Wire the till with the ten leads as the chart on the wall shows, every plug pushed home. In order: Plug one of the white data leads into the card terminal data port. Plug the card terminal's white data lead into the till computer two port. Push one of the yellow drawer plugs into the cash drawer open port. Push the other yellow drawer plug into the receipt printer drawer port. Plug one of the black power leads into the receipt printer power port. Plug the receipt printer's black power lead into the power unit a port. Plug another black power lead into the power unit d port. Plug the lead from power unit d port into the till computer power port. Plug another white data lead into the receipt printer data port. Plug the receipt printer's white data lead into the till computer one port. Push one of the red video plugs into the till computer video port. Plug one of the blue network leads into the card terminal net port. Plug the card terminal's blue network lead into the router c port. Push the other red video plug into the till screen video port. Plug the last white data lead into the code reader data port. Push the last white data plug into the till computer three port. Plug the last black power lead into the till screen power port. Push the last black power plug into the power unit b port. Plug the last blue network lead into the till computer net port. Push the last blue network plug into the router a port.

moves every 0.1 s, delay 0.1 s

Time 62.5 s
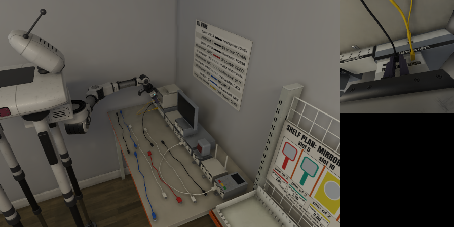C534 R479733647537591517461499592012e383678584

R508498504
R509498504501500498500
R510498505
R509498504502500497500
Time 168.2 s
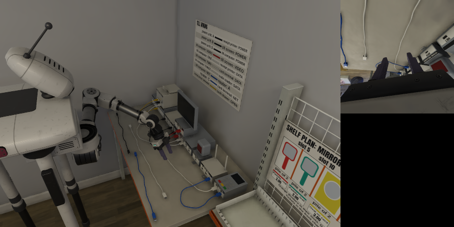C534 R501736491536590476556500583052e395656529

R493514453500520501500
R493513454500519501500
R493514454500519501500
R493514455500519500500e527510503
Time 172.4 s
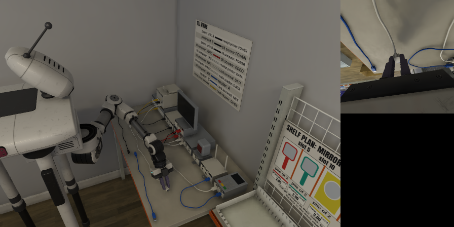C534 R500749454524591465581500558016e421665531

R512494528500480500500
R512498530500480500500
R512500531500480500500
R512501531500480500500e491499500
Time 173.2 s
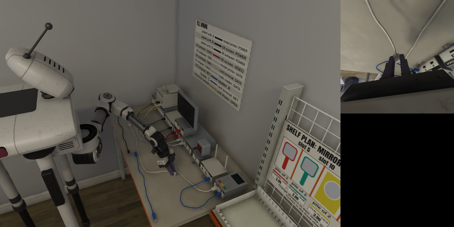C534 R510748478539590483538501592016e413664532

R510502531500481500500
R511501530500481500500
R513501530501480500500
R514502529501480500500
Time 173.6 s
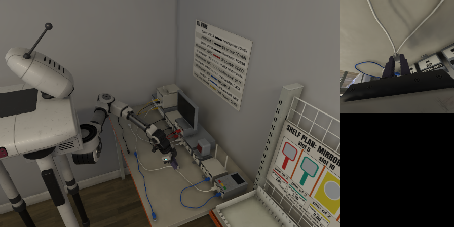C534 R514749490542590495511501599016e412666532

R516504527500480500500
R518506526500480500500e515506500
R521507522500480500500
R522508518500481500500
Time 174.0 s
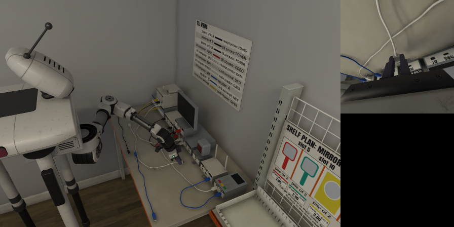C534 R522751501542591506484501599016e417669532

R522510515500482500500
R522509513500483500500
R520507510501488500500
R516505507e516504497
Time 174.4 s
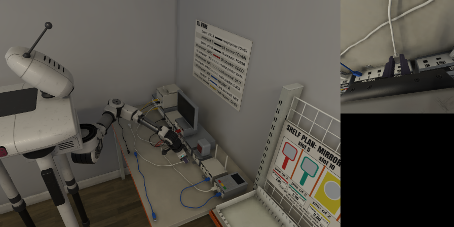C534 R530755506539591516462501592016e427675531

R511502506e510499498
R507501504500500500500
hold
R501501500
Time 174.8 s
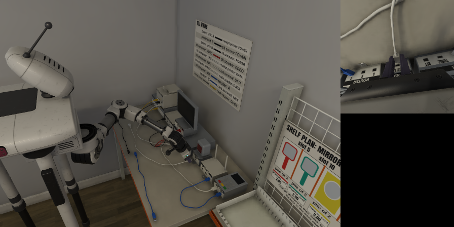C534 R534755508539591516461500592016e430675530

hold
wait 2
R504500498500499500500
R508501497
R510501498
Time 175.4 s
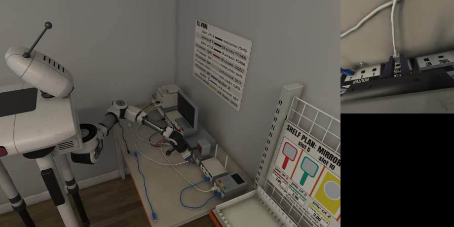C534 R535756507539591517460500592016e432675530

R509500501
R507500503
R506500503
R506500502
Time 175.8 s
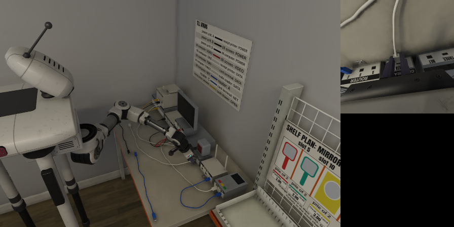C534 R538756508539591517460500592016e434676529

R507500503
R508500504500500499500
R509500504501500498500
R510500505
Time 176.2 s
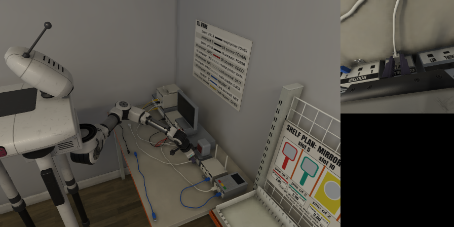C534 R540756508538591517460500592016e435676529

R511500505501500497500
R510500505501500497500
hold
hold
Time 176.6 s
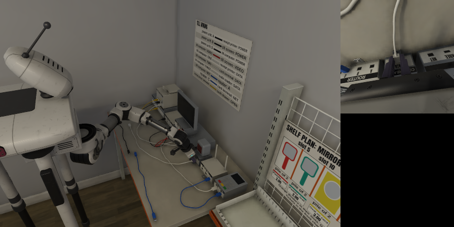C534 R540756508538591517460500592016e436677529

R505500503e499497501
R501500501501500497510
R500500500
hold
hold
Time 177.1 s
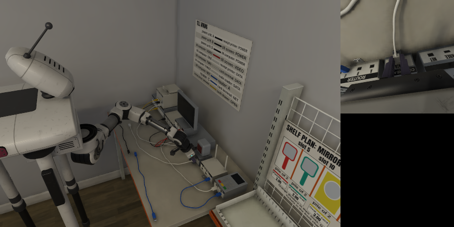C534 R540756508540590517460500592020e435676529

hold
hold
hold
hold
R492488498500499500500
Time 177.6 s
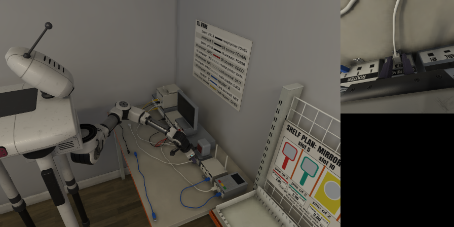C534 R540756508541590518460500592026e435676529

R483476498500498500500
R469468502500492500500e475478505
R459469508500487500500e467476505
R455471519500483501500e463477504
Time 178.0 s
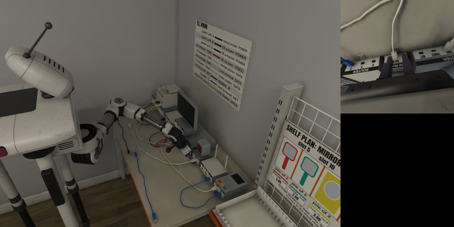C534 R529745509539590521451500587026e425668531

R456472529500482501526e458479503
R458474537500482501500e457480501
R458478540500482500500e459482498
R458485542499482500500e459488497
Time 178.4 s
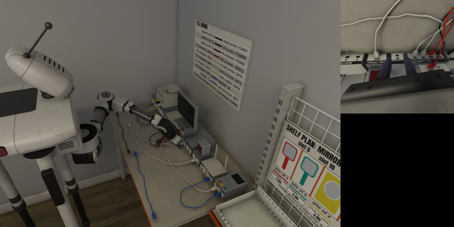C534 R512734523532590530431500573047e408661531

R456493543499482500500e459494496
R455501543500482501500e463496495
R455505543500482501500e466498494
R456508543500482500500e468503494
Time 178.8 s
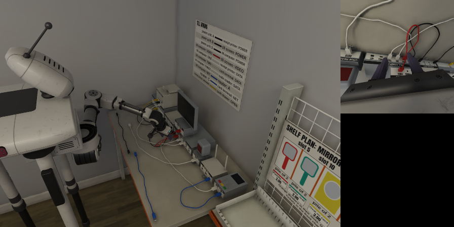C534 R495733540523590537415500553052e393659529

R456509543500482500500e469505494
R456509543500482500500e472504493
R456508543500483500500e474502492
R455509542500483500500e476503492
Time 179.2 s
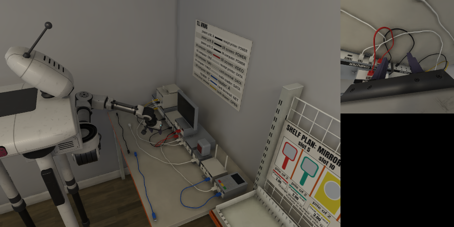C534 R477737558514590541405501530052e381660526

R455508542500482501500e479503493
R455508542500482501500e482506494
R456509542500482500500e486506495
R456509541500482500500e486507495
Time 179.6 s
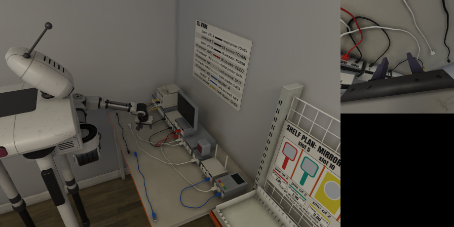C534 R459740575503590543400500506052e373662524

R456508541500482500500e489507496
R457508540500483500500e492506497
R459509538500484500500
R464510533500486500500
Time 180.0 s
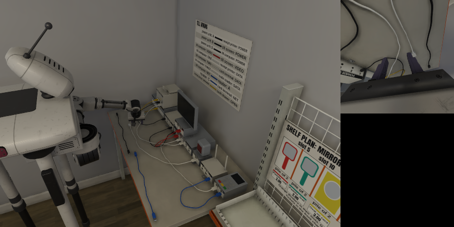C534 R442744591493591542402501482052e370665523

R469510528500487500500
R475511522500489500500
R481511518500491500500e503507502
R487509513500494500500e505504503
